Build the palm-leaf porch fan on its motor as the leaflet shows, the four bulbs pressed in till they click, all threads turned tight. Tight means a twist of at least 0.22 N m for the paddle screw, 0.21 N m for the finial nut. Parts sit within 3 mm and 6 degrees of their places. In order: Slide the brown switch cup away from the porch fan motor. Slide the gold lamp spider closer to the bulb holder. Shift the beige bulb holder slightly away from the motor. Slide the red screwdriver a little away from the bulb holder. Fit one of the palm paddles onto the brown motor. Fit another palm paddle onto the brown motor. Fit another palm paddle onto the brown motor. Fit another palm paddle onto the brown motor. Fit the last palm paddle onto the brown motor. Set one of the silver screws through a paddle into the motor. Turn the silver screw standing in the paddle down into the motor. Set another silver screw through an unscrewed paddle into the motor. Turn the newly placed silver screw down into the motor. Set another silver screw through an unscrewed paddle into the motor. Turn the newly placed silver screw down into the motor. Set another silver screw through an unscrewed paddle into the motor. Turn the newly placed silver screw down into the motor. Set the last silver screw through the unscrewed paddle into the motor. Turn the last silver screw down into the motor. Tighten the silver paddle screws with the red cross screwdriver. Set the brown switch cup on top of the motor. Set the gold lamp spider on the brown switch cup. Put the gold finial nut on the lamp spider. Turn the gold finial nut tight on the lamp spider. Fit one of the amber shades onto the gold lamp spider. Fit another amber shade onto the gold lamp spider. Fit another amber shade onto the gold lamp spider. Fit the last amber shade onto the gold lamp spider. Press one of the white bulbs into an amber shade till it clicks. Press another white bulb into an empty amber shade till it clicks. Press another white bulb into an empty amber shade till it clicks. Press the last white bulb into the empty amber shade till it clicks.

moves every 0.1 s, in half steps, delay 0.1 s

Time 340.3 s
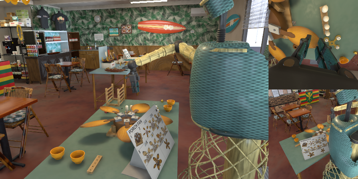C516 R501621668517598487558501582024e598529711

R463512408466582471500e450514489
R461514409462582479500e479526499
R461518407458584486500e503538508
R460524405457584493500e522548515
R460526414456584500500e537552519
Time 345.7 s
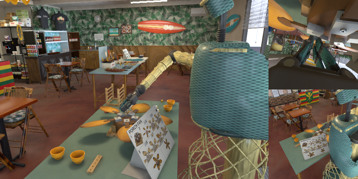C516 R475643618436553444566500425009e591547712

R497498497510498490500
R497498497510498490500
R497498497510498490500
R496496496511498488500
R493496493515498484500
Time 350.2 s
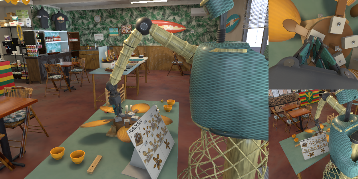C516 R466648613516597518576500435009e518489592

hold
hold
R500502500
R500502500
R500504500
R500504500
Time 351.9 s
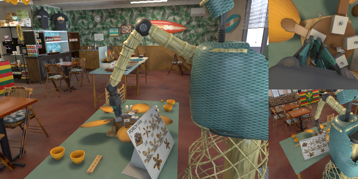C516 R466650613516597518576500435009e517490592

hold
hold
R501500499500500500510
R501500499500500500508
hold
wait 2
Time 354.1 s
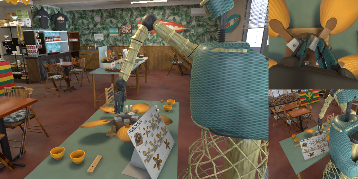C516 R467644614485599507537499593026e531483631

R506496505498406496500
R507498504498410496500
R506496503500412497500e541560615
R506498503500408497500
R507498504501410496500
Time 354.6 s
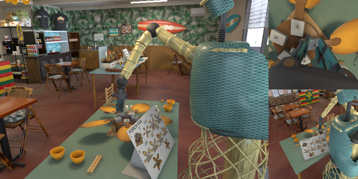C516 R469643615489599494453500588026e541497664

R507498504503410497500e526552563
R506496503501408499500e522550553
R507498504501406499500
R509498505503406500500e512540534
R507498504504406501500e509534525
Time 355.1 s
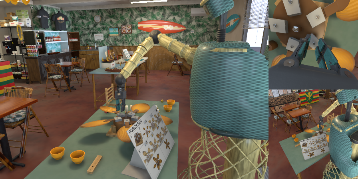C516 R471642617498600491402500521026e547509677

R504500504504404501500e503528517
R504498501504404501500
R506500503504406501500e502524513
R506500503503406503500
R504500504503406503500
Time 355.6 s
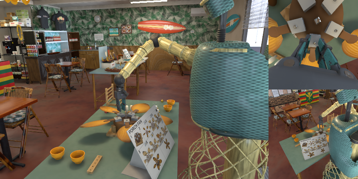C516 R473642618503600496423500437026e548516681

R503500503503404503500e502514507
R503502500502406504500
R503502500502406504500e506514511
R501500501502432504500
hold
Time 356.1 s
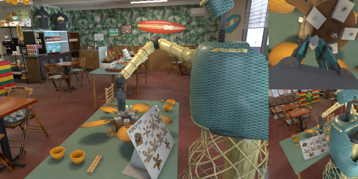C516 R473643619501600500494500400026e549519683

R500500497500496500500
hold
R500498500500498500500
R500500500499474501500
R501502501500440503500e506510508
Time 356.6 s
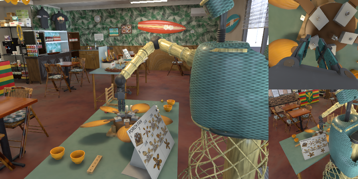C516 R473643619501600500504500400026e549519683

R503510500500440503500
R501516499499464501500
R500514500500486500500
hold
hold
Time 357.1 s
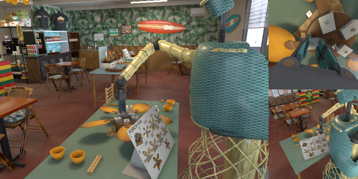C516 R473646619500600500534500406026e549522684

hold
hold
R503506500
R503514500499500501500
R501516501
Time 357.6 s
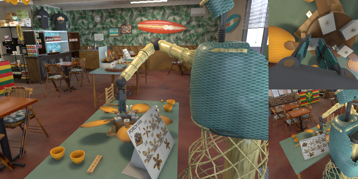C516 R474647619500600500534500406026e549522684

R501514501e499516504
R500510500e497508500
Re497502497
hold
R500498497500500500496
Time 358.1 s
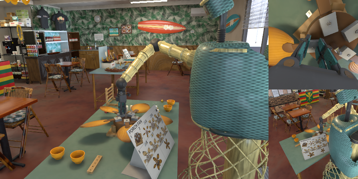C516 R474649619500600500534500406026e548524685

hold
hold
hold
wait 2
R500498500500500500478
hold
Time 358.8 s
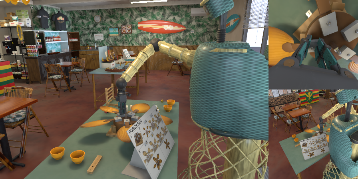C516 R474649619500600500534500406021e548524685

hold
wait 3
R500502500
R500504500
hold
hold
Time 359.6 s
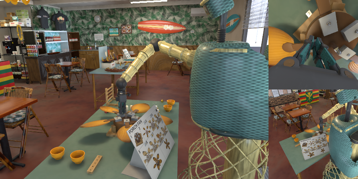C516 R474649619499600500534500406009e548524685

R500502500500500500510
R501502499500500500509
hold
R500502500500500500490
R499502499500500500482
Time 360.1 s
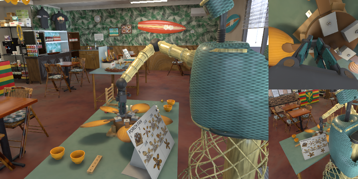C516 R474650619499600500534500406010e548524685

hold
hold
R500500500500504500500
R501500496500522500500e499500499
R501500493500546500500
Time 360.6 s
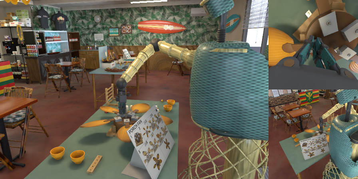C516 R474650619500600500527500404009e548524684

R500502489500570500500e472444454
R498502487501590499500e459420432
R497500486501600499500
R494500489501602499500
R493500490500604500500e479474464
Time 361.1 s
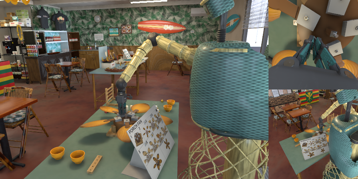C516 R473650616500600500448500415009e541511672

R491502492500604500500e480476465
R488502495500606500500e480474462
R487502496501608499500e479474458
R487502499501610499500e479472455
R487502502500610500500e480470454
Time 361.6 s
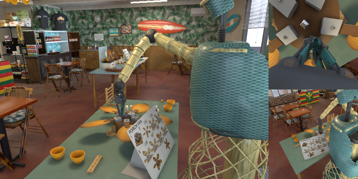C516 R470650614500600500400500499009e535504662

R489502506501608499500e480470451
R489502509501610499500e480470448
R492502512501610499500e481470447
R493502513501610499500e481470444
R498502514503610497500e481470438
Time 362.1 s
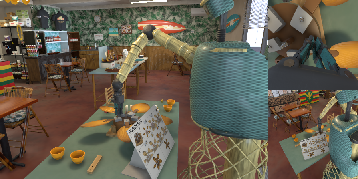C516 R467650616500600499448501585009e531496649

R499502516503608497500e482472440
R503502517503608497500e484474441
R506502517501608499500e485476440
R509502514501608499500e485476437
R512502514501610499500e485480437
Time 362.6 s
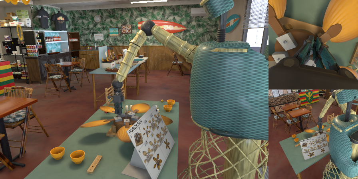C516 R466650619500600499546501589009e527489633

R513502512501608499500e487482438
R516502509501610499500
R517502508500610497500
R517502505499610499500
R517502502500610500500
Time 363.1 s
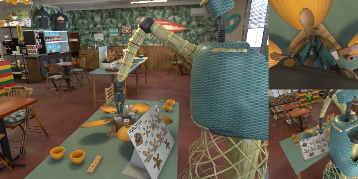C516 R470650621500600499600500506009e524485616

R517500499501610499500e491494439
R514500497501610499500
R514500494500610500500
R511500494500610500500
R508500491500608500500
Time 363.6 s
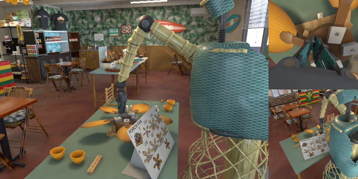C516 R473650619500600500557500418009e521484599

R505500491500596500500e493504449
R503500494500576500500e495504465
R501500499500544500500
R500500503501520501500
hold
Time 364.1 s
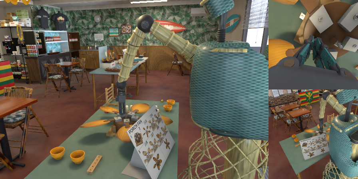C516 R474650617500600500503500400009e520485590

hold
R500500506500500500513
hold
hold
hold
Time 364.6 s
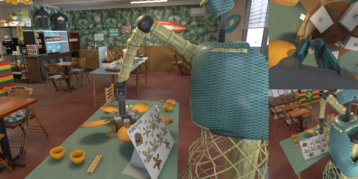C516 R474649618500600499503500400022e520485590

R501502499501494501500
R501502501500474500500
R500502506500448500500
R497502509500420500500
R496502510500400500500
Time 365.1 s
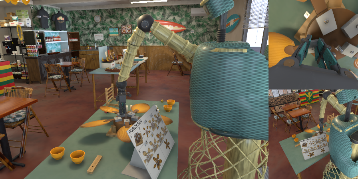C516 R474649619499600500539500408022e521484596

R492502512500392500500e510500575
R490502510500388500500
R488502508500390500500
R487502505500390500500
R486502500500390500500
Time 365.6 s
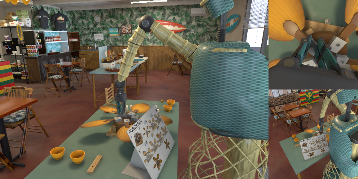C516 R471649622500600500599500487022e523484614

R484502496500392500500e509514566
R486502492500392500500e511516568
R488502492499390499500e511518562
R491502489499390499500e511522559
R494502486500392500500e512522560
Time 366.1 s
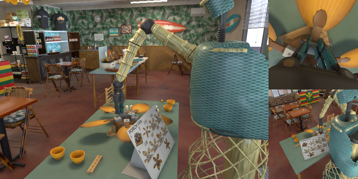C516 R467649620501600500561500579022e527488631

R495502485500390500500
R498502485500392500500
R501502484499392501500
R505502486500392500500e516532562
R507502487500390500500e518534560
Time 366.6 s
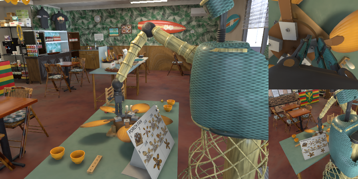C516 R467649616500600501463499593022e530495647

R508502488499390499500e518534557
R511502491499390499500e517532552
R512502490499390501500e516530548
R514502494499390501500e519532547
R514502497500392500500e519530545
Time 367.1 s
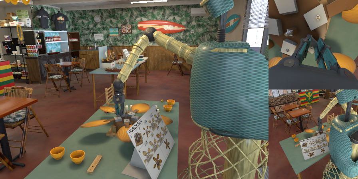C516 R470649614500600501401500515022e535503661

R514502502500390500500e520532546
R513502504500396500500e520528540
R510502504500416500500e515522531
R506502503500440500500e511514521
R501502501500470500500
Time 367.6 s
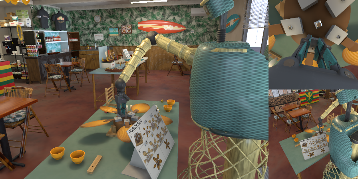C516 R473649615500600500424500435022e540510670

R501502501500492500478
hold
hold
hold
R500500500500506500500
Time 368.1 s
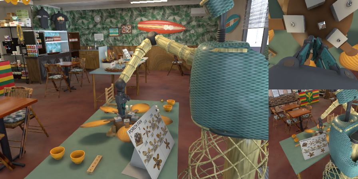C516 R473650615500600500426500432009e540510671

R499500499500526500500
R497500497500552500500
R493500496500580500500e486482474
R489500498501600499500e482480467
R487500499501608499500e480476460
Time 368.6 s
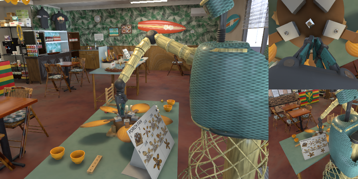C516 R471650614500600500402500481009e537507665

R487500502501610499500
R489500506501610499500
R490500507501610499500e480470451
R492500512501610499500e483470451
R493500513501610499500e483470448
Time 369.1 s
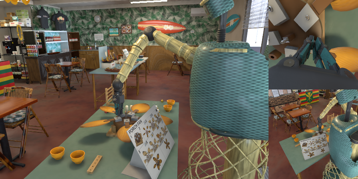C516 R467650615500600500433500574009e532499653

R498502514501610499500e483470445
R499502516501610499500e484470444
R502502515501612499500e484472441
R505502515501612499500
R508502515501612499500
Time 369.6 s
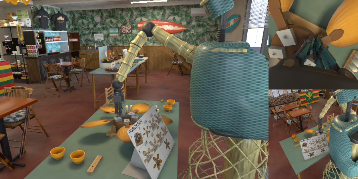C516 R466650619500600500529500596009e528491638

R512502514501610499500
R513502512500610497500e488482442
R515502511500612497500e488484445
R516500507501610499500e488486442
R517500505500610500500e489488441
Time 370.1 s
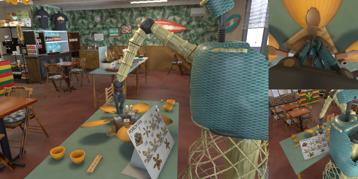C516 R469650621500600500597500525009e525486622

R517500502500612500500e489490438
R517500499501612499500
R514500497500610500500
R513500495500610500500
R511500494500610500500
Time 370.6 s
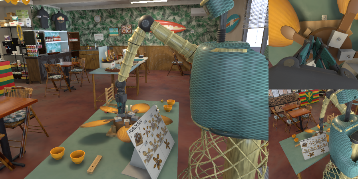C516 R473650620500600500572500431009e522484604

R510500493500612500500e491502437
R505500491500612500500e491506437
R504500490500614500500
R501500490501612501500
R498500493503606500500
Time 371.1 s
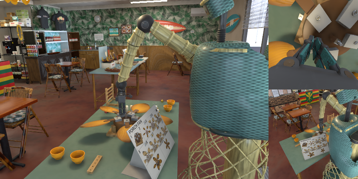C516 R474650616500600499478499403009e519486586

R498500496503586500500
R499502499501564501500e496514455
R500502503501534501500
R502502504503514500500
hold
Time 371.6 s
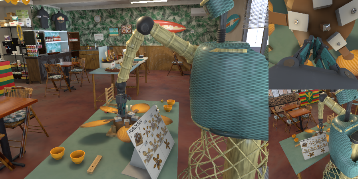C516 R473650615500600500436499423009e518488575

hold
R502500507501502501512
hold
hold
R501502501501500499500
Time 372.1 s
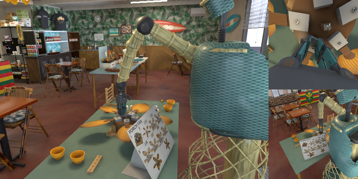C516 R473649616499600500435499424022e519488575

R501502499501496499500
R501502501501476499500
R504502504500450500500
R506502508500422500500
R505502513500400500500e508482579
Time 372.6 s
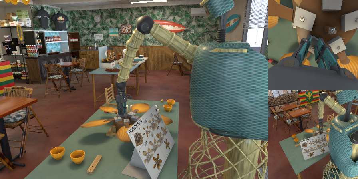C516 R474649617500600500466500406022e519486582

R502502513500392500500
R499502513500392500500
R496502513500392500500
R495502512500392500500
R490502510500392500500e510502575
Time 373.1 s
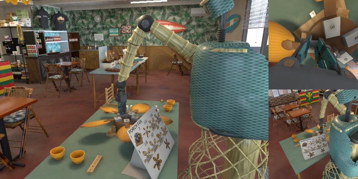C516 R473649620500600500564500423021e522484602

R489502509500392500500e511504576
R489502506500392500500e509508566
R486502503500392500500e509510561
R486502498500392500500e508514559
R486502495499392499500e509516561
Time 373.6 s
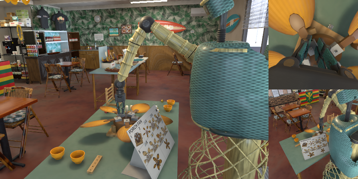C516 R470649622500600500599500515021e525485621

R487502493499392499500
R488502492499390501500
R492502488499390501500
R492502485500392500500e512526560
R492502485500392500500
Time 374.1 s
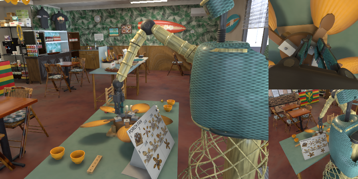C516 R467649619501600500538500593021e528490637

R497502486500392500500
R502502486500392500500
R505502486500392500500e515532560
R507502487499392501500
R510502490497392500500
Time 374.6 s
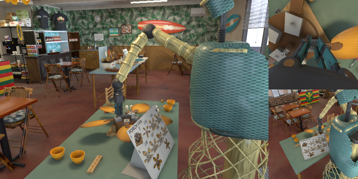C516 R467649616500600500440500580021e532498652

R514502491500392500500
R512502490500390500500e517532546
R512502492500392500500e519536550
R514502500500392500500e520534549
R514502502500392500500
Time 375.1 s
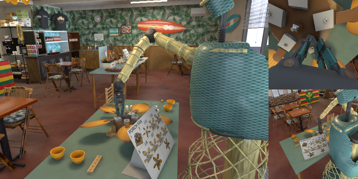C516 R470649614500600501401500490021e537506665

R513502504500398500500
R510502504500416500500e517522532
R506502505500442500500
R503502503500470500500
R500502500500490500479
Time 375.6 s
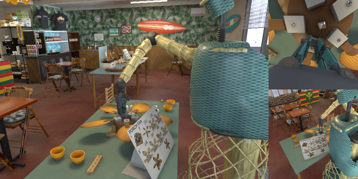C516 R473649615500600501428500430021e540511672

hold
hold
hold
R500502500500508500500
R499502499500528500500
